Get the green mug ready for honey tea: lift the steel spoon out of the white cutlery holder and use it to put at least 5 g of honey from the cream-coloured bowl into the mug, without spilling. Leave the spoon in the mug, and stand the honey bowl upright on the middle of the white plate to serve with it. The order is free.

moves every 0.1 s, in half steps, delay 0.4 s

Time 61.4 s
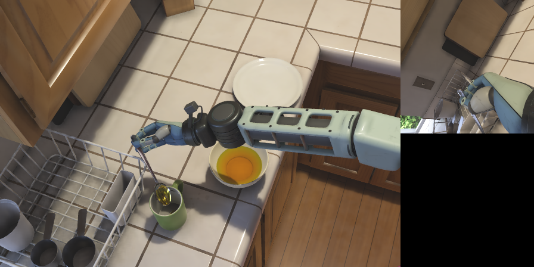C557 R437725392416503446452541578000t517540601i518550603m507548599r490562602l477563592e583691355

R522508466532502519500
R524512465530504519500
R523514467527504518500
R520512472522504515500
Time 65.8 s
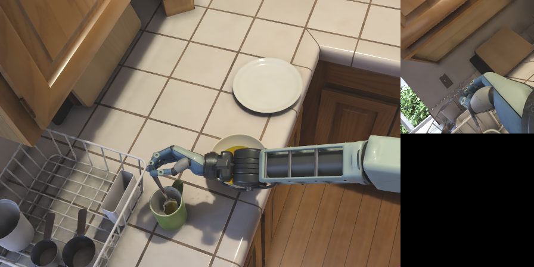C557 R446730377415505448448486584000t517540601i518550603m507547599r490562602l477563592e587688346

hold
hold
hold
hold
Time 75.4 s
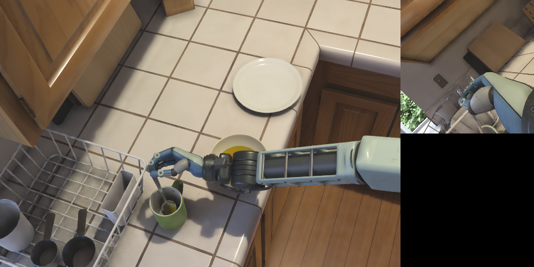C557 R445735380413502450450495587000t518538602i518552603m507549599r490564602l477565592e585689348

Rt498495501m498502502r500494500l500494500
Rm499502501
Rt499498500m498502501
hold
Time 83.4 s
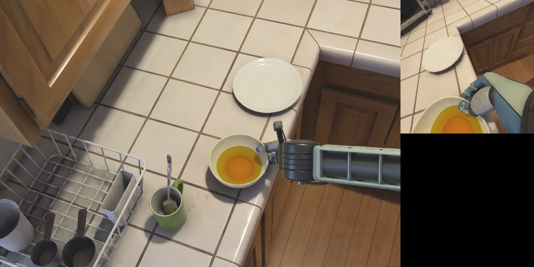C557 R509762408425557534565555552007t513531605i518548606m503554605r489545603l476547592e613684332

Rt505532481i498481490m501491496r501495498
Ri499479490m501490496
Rt507530483
Ri499484492m500489496r501494497
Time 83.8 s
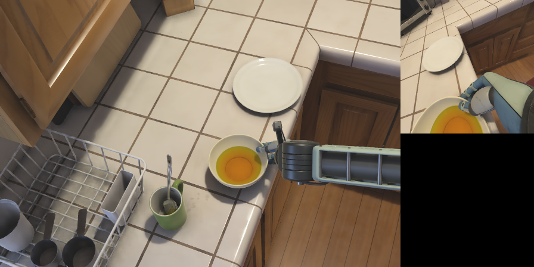C557 R509762408425557534565555552004t513533604i518547606m503553605r489545602l477545592e613684332

Ri498485492
hold
hold
hold
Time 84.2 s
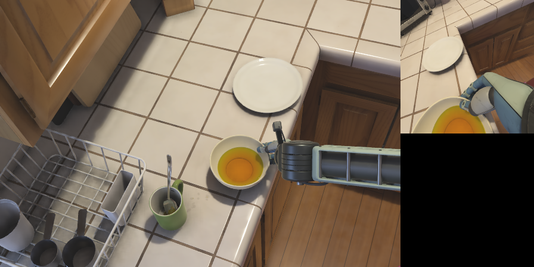C557 R509762408425557534566554552001t512535604i518544605m503553605r490545602l477546592e613684332

R502492500
R501488498
R501478498
R501470498
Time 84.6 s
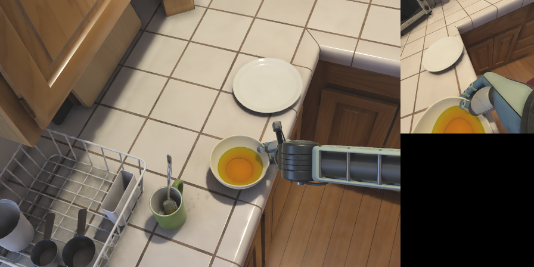C557 R509762408425557534566554552001t513535604i518544605m502553605r490545602l477546592e613684332

R501466498i498486493m502488495r501494497
R501466498l500498499
R501466498499500502500
R501472498
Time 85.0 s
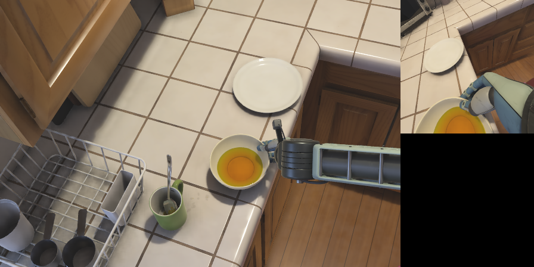C557 R509759408426558534566554552001t512534604i518544604m502553606r490547603l477546592e614684332

R501482498
R501490498499500504500
hold
Rt508529483m500487494l502499500
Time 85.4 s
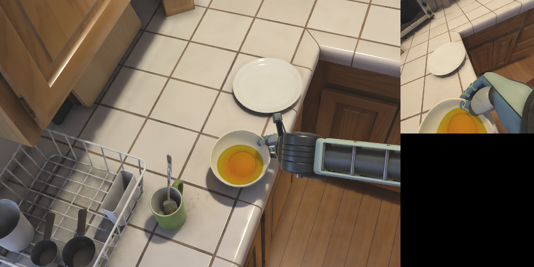C557 R509753408426558534566554552001t512535604i518544604m504553606r490549603l476546592e615684331

hold
hold
R501496498497500503500
hold
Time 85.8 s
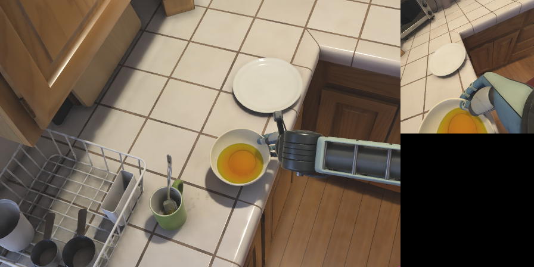C557 R509752408425557534566554552002t512535604i518544604m504553606r490549603l476545592e616684330

hold
hold
hold
hold
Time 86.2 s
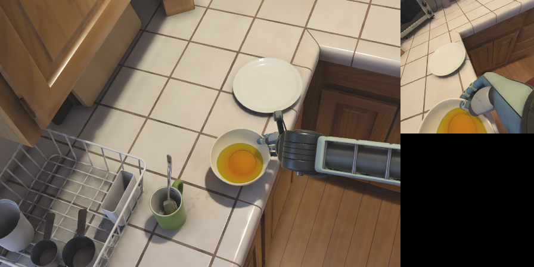C557 R509752408425557533565555552001t512534604i518544604m503553606r490549603l477546592e616684330

hold
hold
Rt509530483m501487493r500492497l501498499
hold
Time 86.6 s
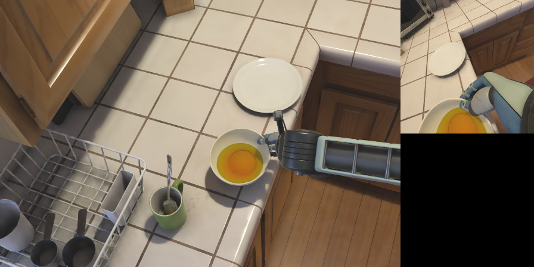C557 R509752408425557533565555552001t512534604i518544604m503553606r490549603l477546592e616684330

hold
R502494500
R503494503497500505500
R501494506493500506500
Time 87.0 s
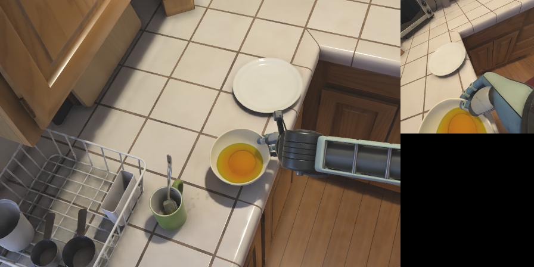C557 R509752408425557533565555552002t512534604i518544604m504553605r490549602l477545592e616684330

R504494509492500508500
R508496515488500509500
R509496520488502509500
R511494528490504509500
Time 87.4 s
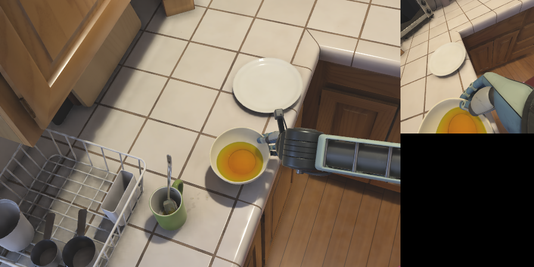C557 R509752408425557533565556551002t513534604i518544604m504553605r490549602l477545591e616684330

R515494535492506508500
R521494542494508508500
R522496546495510505500
R525496549499512502500t509530483i498487494m500486493r501493497
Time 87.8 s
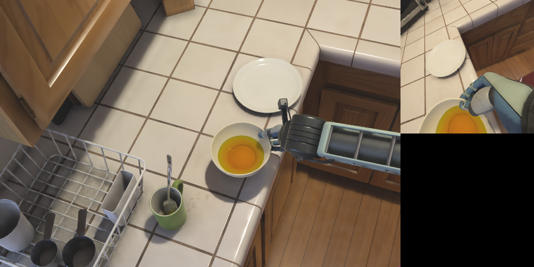C557 R510752413422555529562563546002t513534604i518544604m504553605r489549602l477545591e616684331

R525496549499512502500
R526494553499512502500
R523494552500512502500
R523496552500514502500
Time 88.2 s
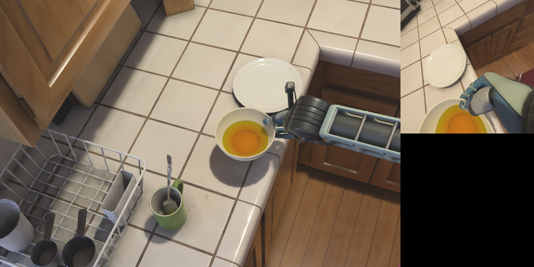C557 R514752423423554533563566540002t513534604i518544604m504553605r489549602l477545591e614684333

R523496552499514504500
R525496551499512504500
R525496551499512502500
R523496552500512502500t509529483i497486493m501486493r500494498
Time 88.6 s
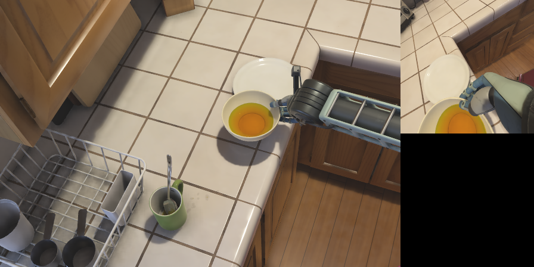C557 R519751435426555540567566534001t513534604i519544605m503553605r490550602l478545591e611684336

R523494552500512502500
R523494550499514502500
R523496550499514504500
R522498548501512504500
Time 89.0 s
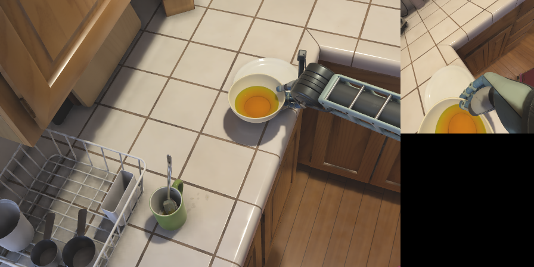C557 R525752447430554547570566527001t513534604i519544605m503553605r490550602l478545591e607685340

R519498543500510502500
R518502537499508502500
R514508530499508502500
R509508518
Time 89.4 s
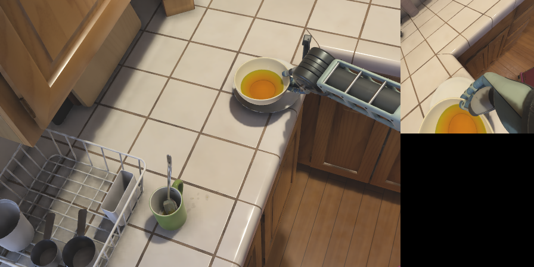C557 R529752459435554553572567520002t513534604i517545605m503553605r490550602l478545591e602685345

R506508509501502504500
R505506503501502504500
R502504500
R501500498
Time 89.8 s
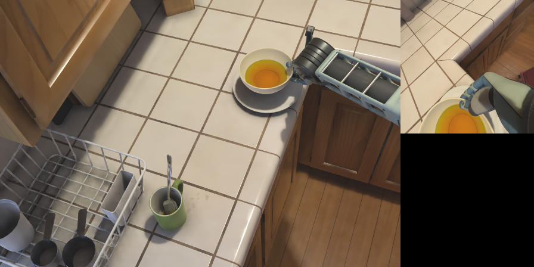C557 R532754468439555557573566515002t513534604i517545605m503553605r490550602l478545591e598687350

hold
hold
Ri499486494m501486492
hold
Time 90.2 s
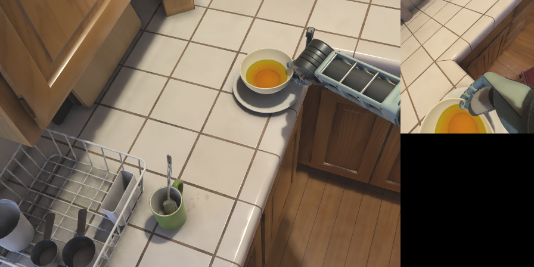C557 R533756469439554558573566515002t513534604i517545605m503553605r490550602l478545591e597687351

hold
hold
R501494496
hold
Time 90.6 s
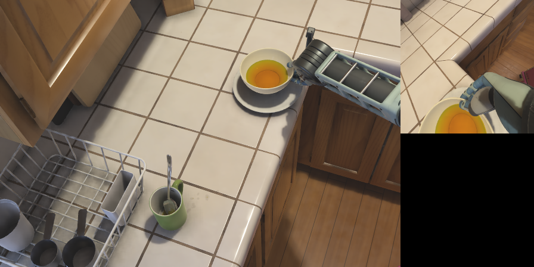C557 R533756469439554558573566515002t513534604i518544605m503553605r490550602l478545591e597687351

Ri497486493m501486492
hold
hold
Ri496486492m501486492
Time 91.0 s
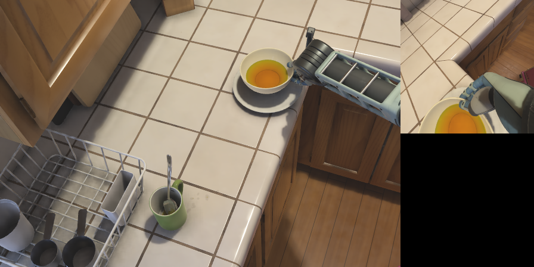C557 R533756469439554558573566515001t514534604i519544605m503553605r490550602l478545591e597687351

hold
hold
Ri500487494
hold
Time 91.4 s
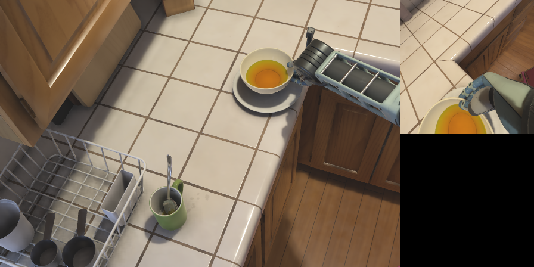C557 R533756469439554558573566515001t514534604i521543605m503552604r490550602l478545591e597687351

hold
Rt508529484i496485493r500494498
R499496496
R501502496
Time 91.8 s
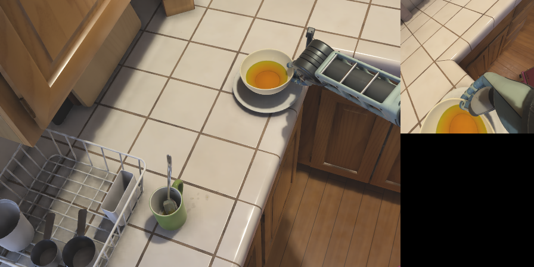C557 R533756469439554558573566515001t513534604i519544604m503552604r490550602l478545591e597687351

R501506496
R501506498
R501506498
R503506495
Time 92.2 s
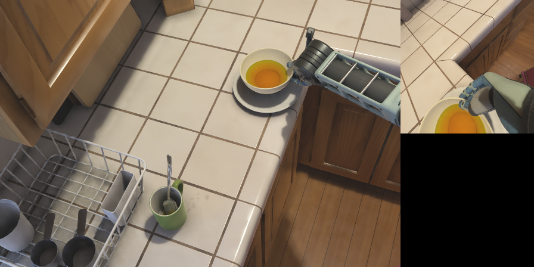C557 R533756469439554558573567515001t514534604i520544605m503552604r489550602l478545591e597687351

R501506496
R501506498
R501506498
R501504498
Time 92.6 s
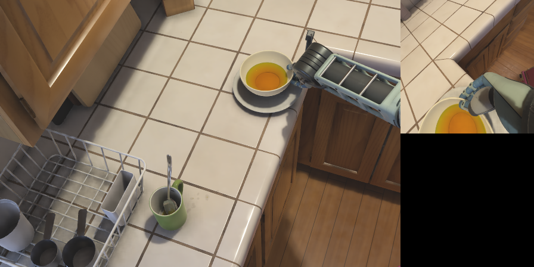C557 R533759469439554558573567515001t514534604i520544605m503552604r489550602l478545591e597687352

R501494498
hold
hold
hold
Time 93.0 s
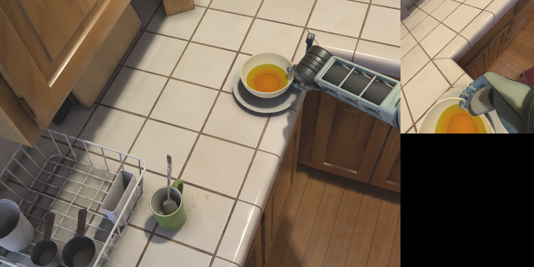C557 R533760468439554558573567515001t514534604i520544605m503552604r489549602l478545591e596687352

hold
hold
R500498498500500500500t506524488i497487493m501488494r501496499
Rt502509497i498495498m501495498r500499500
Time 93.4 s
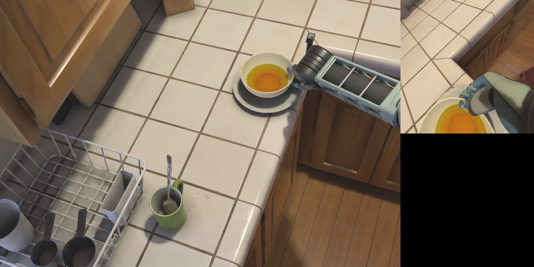C557 R533760468439554558573567515001t514534604i520544605m503552604r489549602l478545591e597687352

R500498498500500500500t500499500i501500500m500501500r500501500l500501500
Rt502498500i503502501m500502500r500502500l500502500
Rt501498500i502503500m500503500r500503500l501502500
Rt501497500i501504500m500504500r500504500l500505500
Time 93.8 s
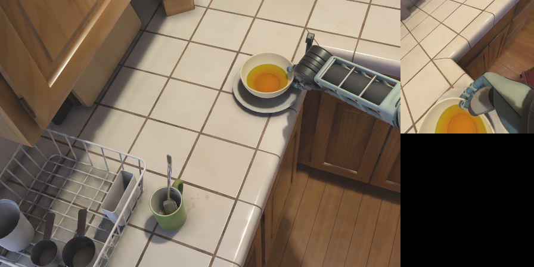C557 R533760469439554558573566515002t513534604i517544604m503552604r490549602l478545591e596687352

Rt500488500i501513500m500509500r500509500l500510501
Rt499489500i501516500m500507500r500507500
Ri499516500m500502500l500508500
Ri498505500m500497500l500507500
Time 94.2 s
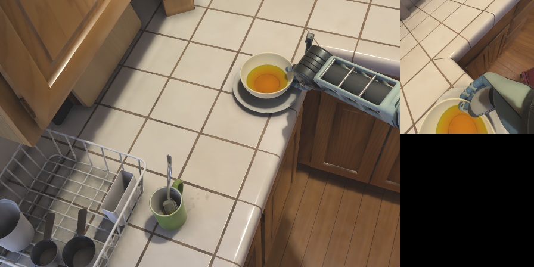C557 R533760469439554558573566515007t514531604i519546605m503555605r489552602l478547591e596687352

Ri498499500
hold
hold
R501492498
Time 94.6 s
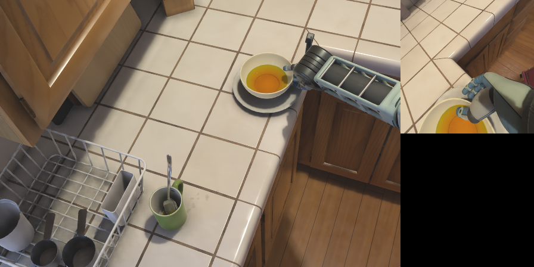C557 R533760469439554558573566515029t513520604i520561605m503562605r489559602l477557592e596687352

R505486497
R510476498
R512466499
R517454496
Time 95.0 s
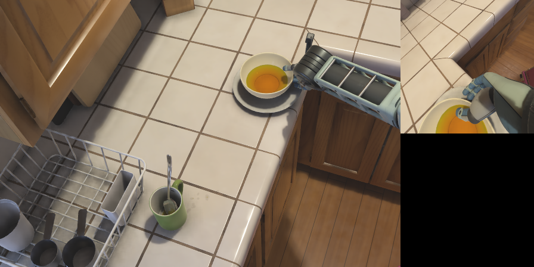C557 R533760469439554558573566515027t513520604i518559605m503559605r489559602l477561592e596687352

R522446490
R533436483
R541434475
R551428465
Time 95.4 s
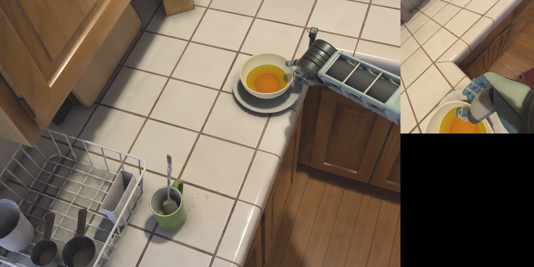C557 R535755469439554558573566515027t513520604i518559605m503559605r489559602l477561592e598687351

R554424460
R550430461
R541444467
R529460476
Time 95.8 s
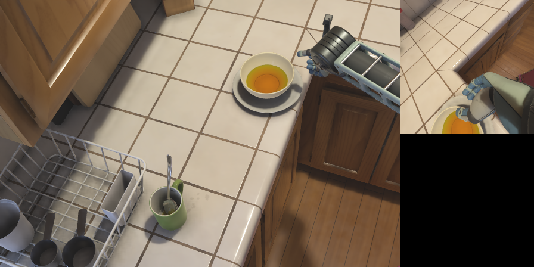C557 R543741465439554558573566515027t513520604i518559605m503559605r489559602l477561592e605685345

R519474485
hold
R503494497
hold
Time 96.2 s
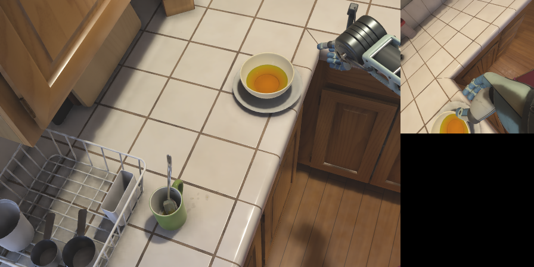C557 R553728457439554558573567515027t513520604i518559605m503559605r489559602l477561592e615684335

hold
hold
hold
hold
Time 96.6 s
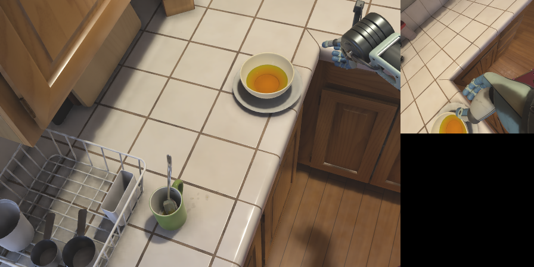C557 R555726456439554558573566515027t513520604i518559605m503559605r489559602l477561592e617684333

hold
hold
hold
hold
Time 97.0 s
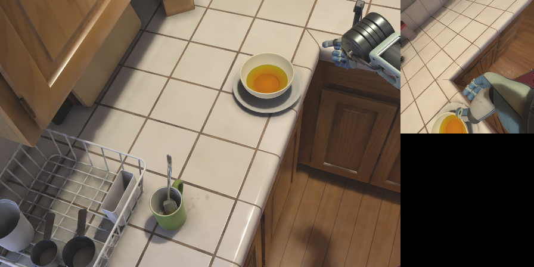C557 R555726456439554558573566515027t513520604i518559605m503559605r489559602l477561592e617684333

hold
hold
hold
hold
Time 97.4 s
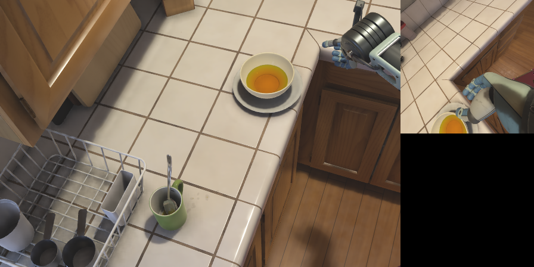C557 R555726456439554558573566515027t513520604i518559605m503559605r489559602l477561592e617684333

hold
hold
hold
hold
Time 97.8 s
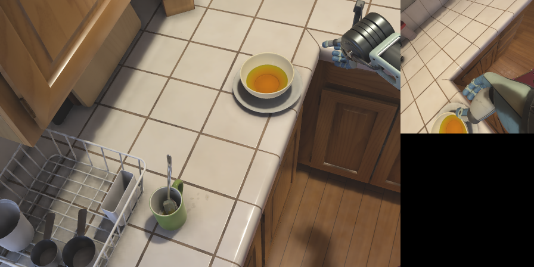C557 R555726456439554558573566515027t513520604i518559605m503559605r489559602l477561592e617684333

done
